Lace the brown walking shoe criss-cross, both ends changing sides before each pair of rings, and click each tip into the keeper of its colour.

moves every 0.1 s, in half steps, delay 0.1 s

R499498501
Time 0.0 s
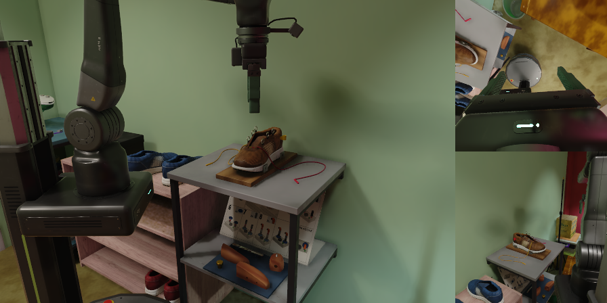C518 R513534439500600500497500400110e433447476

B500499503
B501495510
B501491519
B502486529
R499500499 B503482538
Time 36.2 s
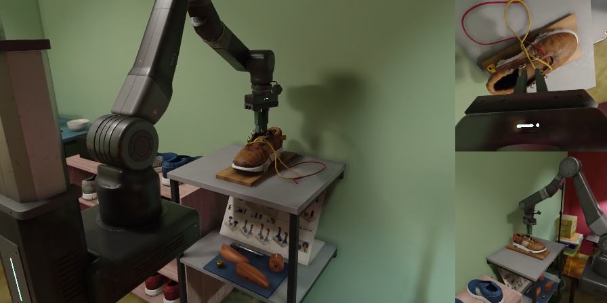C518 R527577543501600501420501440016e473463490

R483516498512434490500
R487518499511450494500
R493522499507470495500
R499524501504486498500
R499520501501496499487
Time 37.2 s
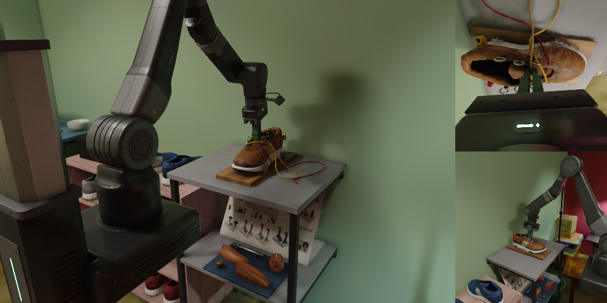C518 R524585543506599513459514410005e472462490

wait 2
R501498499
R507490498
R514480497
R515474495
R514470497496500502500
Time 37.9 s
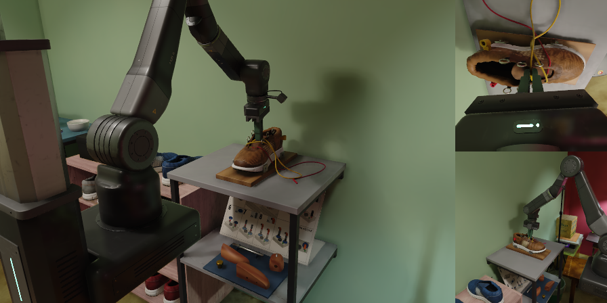C518 R526583542506599513459514410005e472462489

R510458498490500505500
R504448498485500508500
R501450496483500506500
R500462497487500505500
R499480499
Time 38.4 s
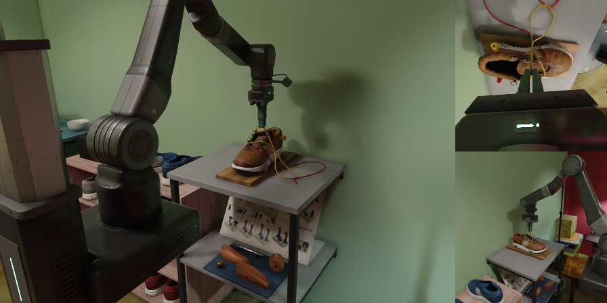C518 R528571542501600502458502409005e472461487

R499494499
hold
hold
hold
hold
R519494485500478500500
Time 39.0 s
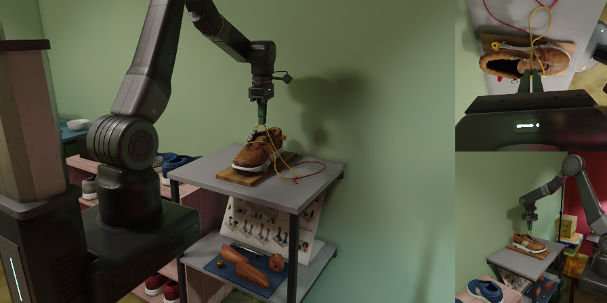C518 R528570542500600500458501409005e472461487

R544490470500456500500
R568490456500434500500
R584494447500418500500
R591504443500410500500
R591518443499410499500
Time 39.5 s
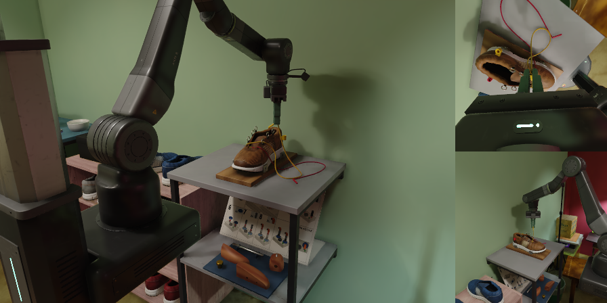C518 R542568533500600501504501400005e479462485

R584538444499412499500
R571554446500416500500
R536564443501428499500
R495568441501440499500
R455566442500456497500
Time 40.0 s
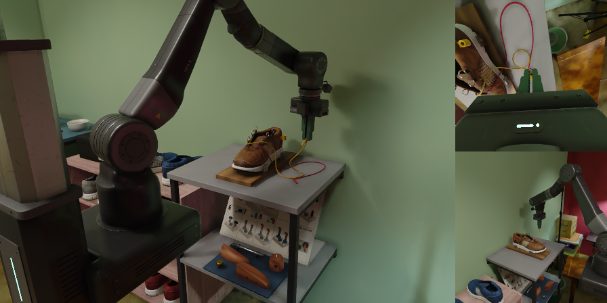C518 R562580518499600500574501433005e494469483

R430562446499472499500
R419556452500480500500
R422552455500484500500
R436546463500488500500
R454540474500492500500
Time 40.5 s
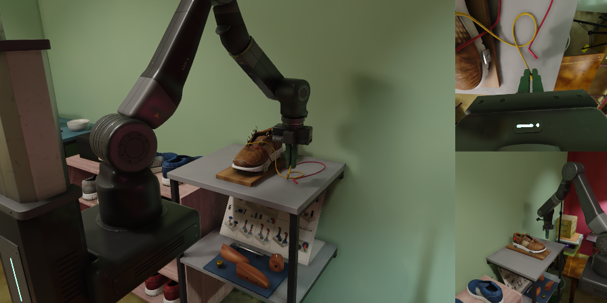C518 R545597504500600500590500456005e491467481

R472536483499496501500
R484534488499498501500
R491532492
R495526493501500499510
R495518493500500500500
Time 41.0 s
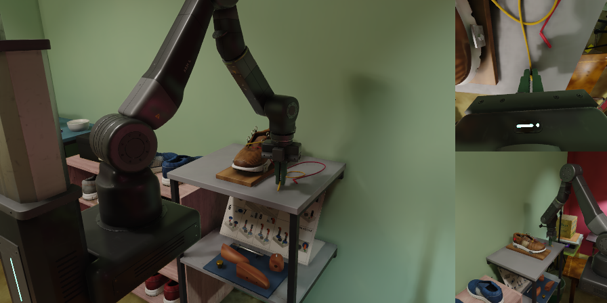C518 R539607500500600500592500460006e493469484

hold
hold
hold
hold
R500494500500500500504
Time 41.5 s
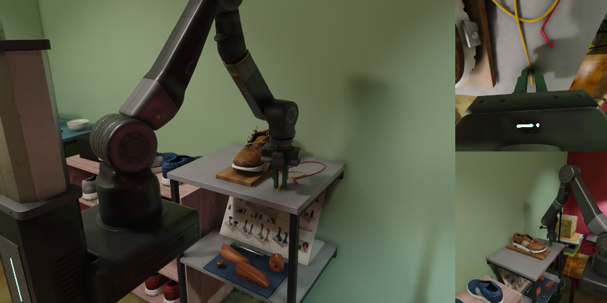C518 R538610499500600500592500460015e495471484

R500484500
R499474499
R497480500
hold
hold
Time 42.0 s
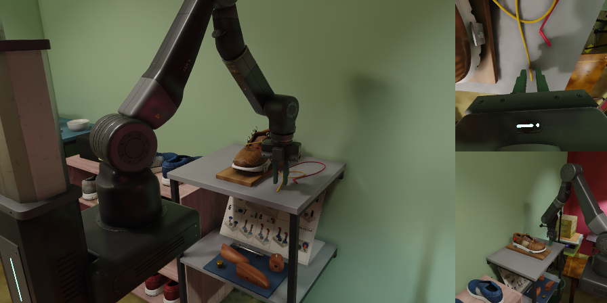C518 R538606499500600500592500460019e493469483

hold
hold
hold
R502508504501498499500
R502516510
R500518508500498500500
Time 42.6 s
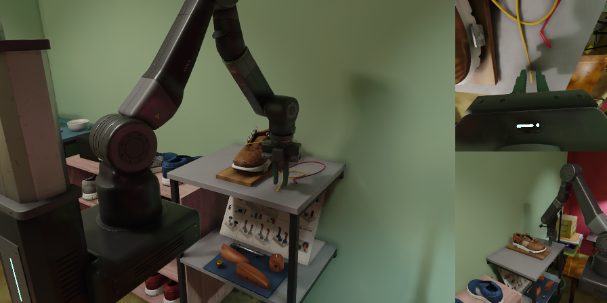C518 R538607499500600500592500461019e493469483

R500516503500498500481
R499510499
hold
hold
hold
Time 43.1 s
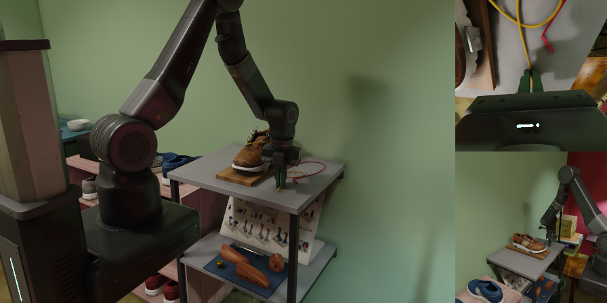C518 R539610500500600500592500462005e495472485

hold
R497496500
R497476500500502500500
R499452501500504500500
R506430511501518501500
R514416524501538501500
R524412539500562503500
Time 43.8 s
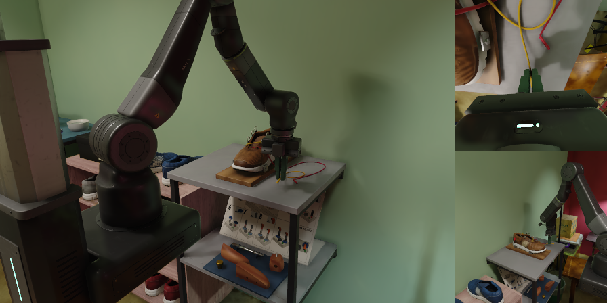C518 R539601502500600501590501456005e490467482

R529414551500580503500
R531414558501588501500
R526414560503592500500
R515416560503594500500
R503418562503596500500
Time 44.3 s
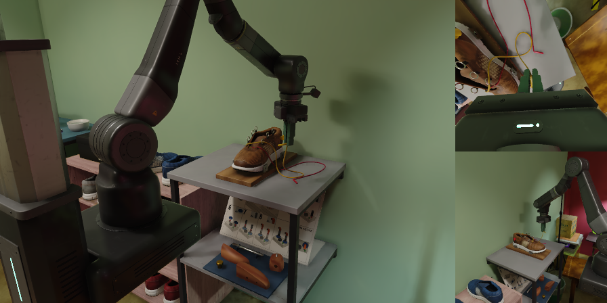C518 R547577516499600502537502407005e483462479

R483422563503596500500
R463432564504594498500
R447450563504588496500
R439476558501578493500
R440518545498556487500
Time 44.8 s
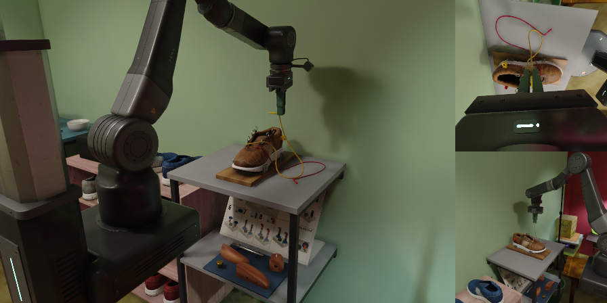C518 R541558533504600504451506413005e474458480

R449552532495534482500
R463568520495520482500
R472566512494512483500
R485554508495506487500
R496538504497504492500
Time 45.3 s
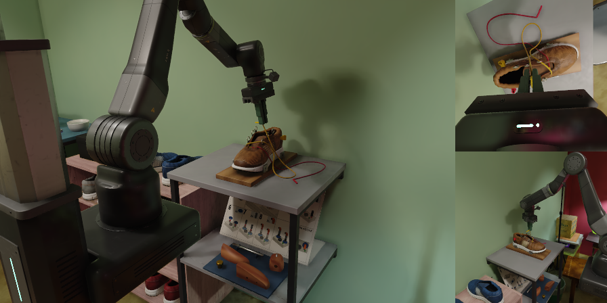C518 R529571542519598497427512432005e467460488

R500518500498502496500
R499506499
hold
hold
hold
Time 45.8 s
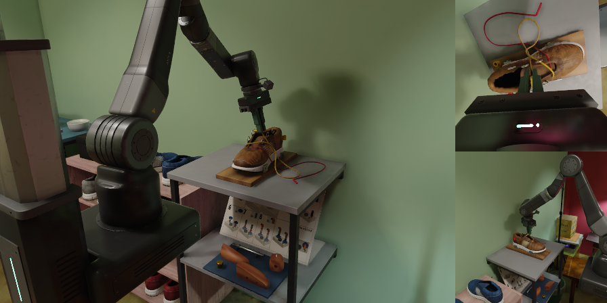C518 R528576543523597495427514433005e468462492

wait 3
R501506501500494500500
R499512507501488501500
R489514517509480508500
R480514525516476515500
R477510525518476519500
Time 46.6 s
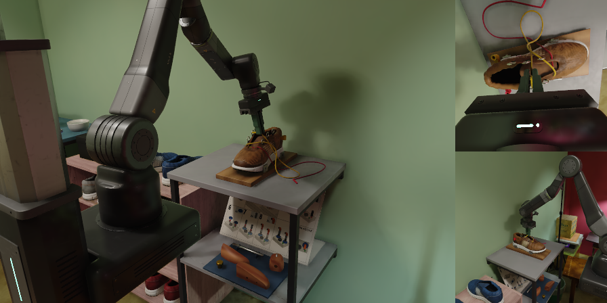C518 R527579546519598501434514426005e468463492

R480508522515478516500
R488504513509486511500
R494500503504496504512
R499500499500500500500
hold
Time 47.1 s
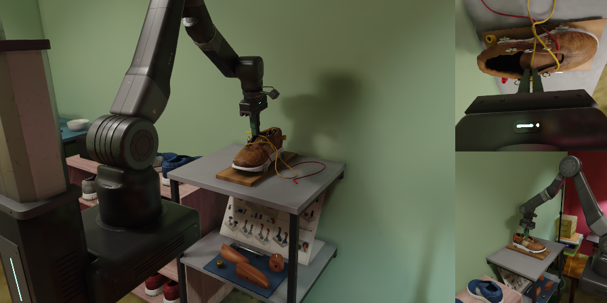C518 R523581550508599512443515419005e470463492

hold
hold
hold
R497496497
R500482494497500494500
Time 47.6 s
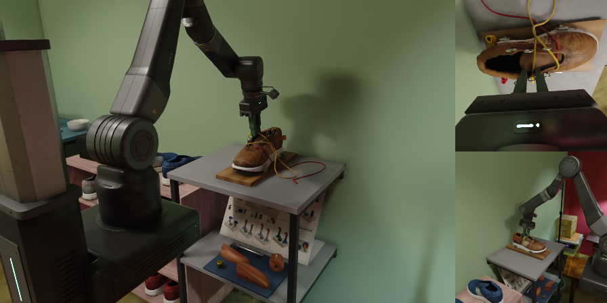C518 R523581550509599511443514419017e470463492

R498468493491500489500
R486474503491500486500
R475488515489500485500
R472502518489500485500
R478510515492500488500
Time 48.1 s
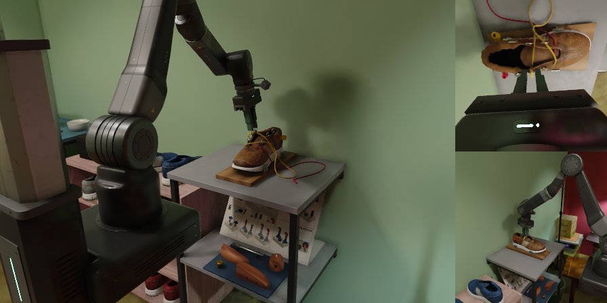C518 R520576551519598503444514418017e465461492

R488506508495500493500
hold
hold
hold
hold
R500510497
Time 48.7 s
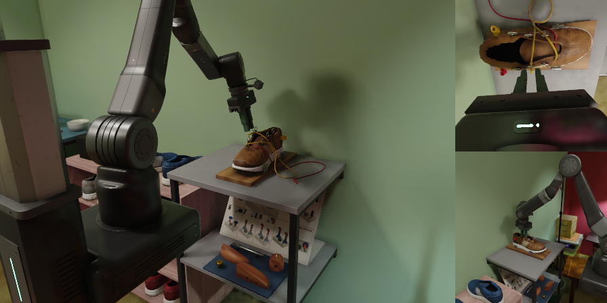C518 R518577553524597500445514418017e463462495

R501520499
R501522501
R501518501
R500510500
R500502497
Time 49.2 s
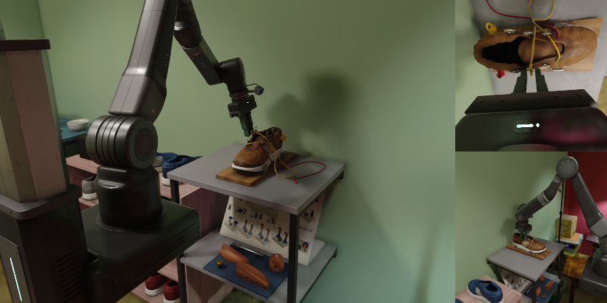C518 R518582554524597500445514418017e464464497

hold
R500498497500500500483
hold
hold
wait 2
R499498499
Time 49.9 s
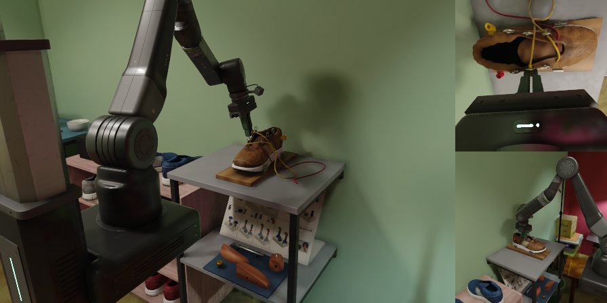C518 R518583553524597500445514418005e464464497

R496498502
R482500511500500503500
R466502523
R452500535499502504500
R445494542499504507500
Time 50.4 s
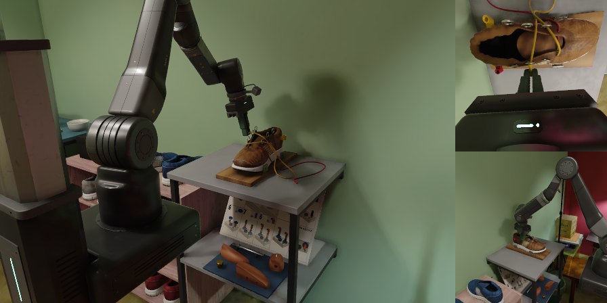C518 R515583556522597500445513418005e462465499

R440484553499504507500
R433474564502504507500
R429468571502506507500
R431468572500508508500
R431468572500506508500
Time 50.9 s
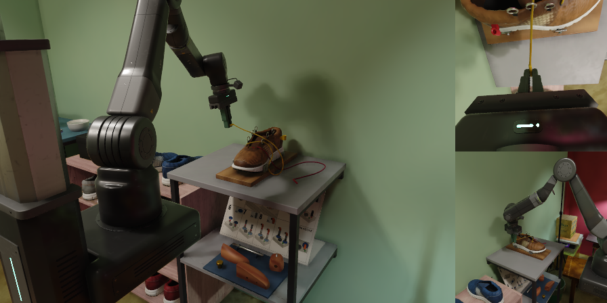C518 R497578572517599499440509420005e455467504

R431466572502506507500
R431466572502506507500
R432466574502506507500
R431468572502506507500
R431468572503506508500
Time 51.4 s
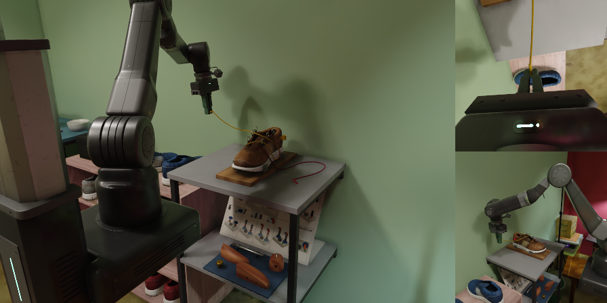C518 R478569593510600498435505424005e448473513

R431466572503506508500
R432466571502506507500
R438470565502506507500
R444474557502506507500
R458480543
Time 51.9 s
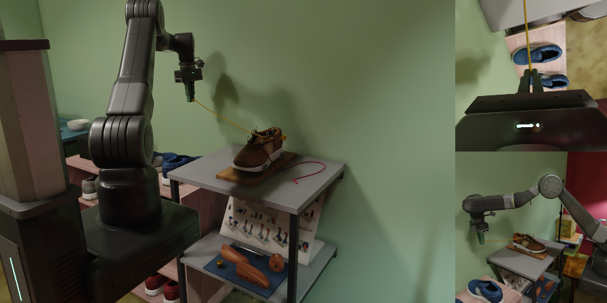C518 R459561613503600499430502428005e441485524

R474486528502502504500
R489492512
hold
hold
hold
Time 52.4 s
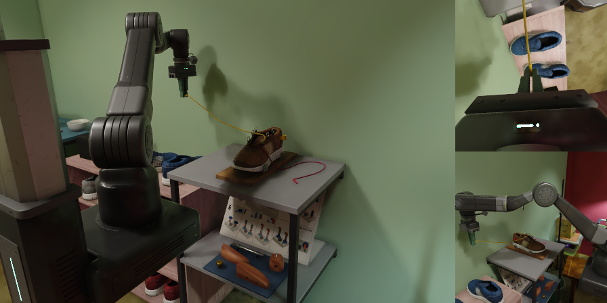C518 R453558621500600500429500430005e438491529

hold
hold
hold
R509502478500490500500
R521510457500480500500
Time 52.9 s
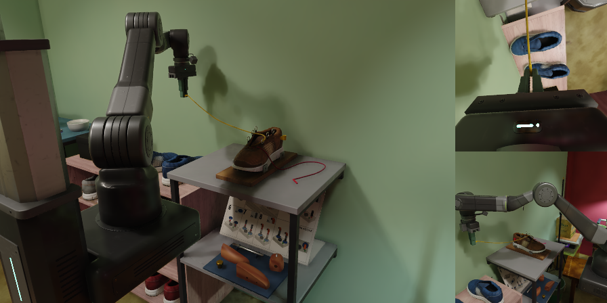C518 R453558621500600500429500430005e438491529

R534516434501470499500
R541522418500460500500
R544524410500454500500
R546526409500454500500
R544528408500454500500
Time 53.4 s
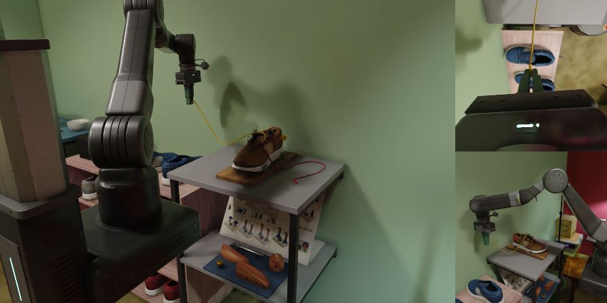C518 R460563605500600500450500413005e442476516

R542530408500452500500
R537534406499452499500
R533538408499452499500
R526544410500450500500
R518550410500450500500
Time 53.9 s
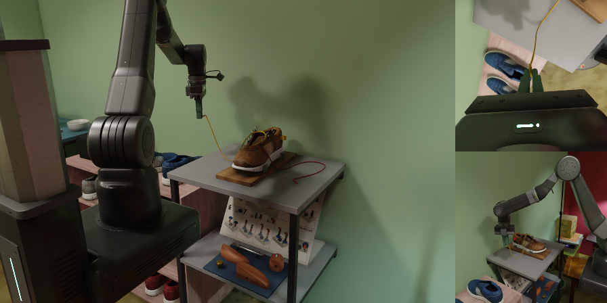C518 R472573578500600500498500400005e447465503

R505558415500450500500
R493566422499452499500
R482570429499454499500
R473570432499460501500
R468566435499470501500
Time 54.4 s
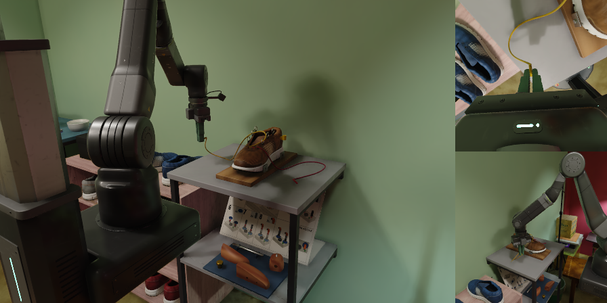C518 R473590556501600500544500410005e448463499

R462558441500478500500
R460550446500488500500
R460544452500494500500
R467534465
R476522475500500500510
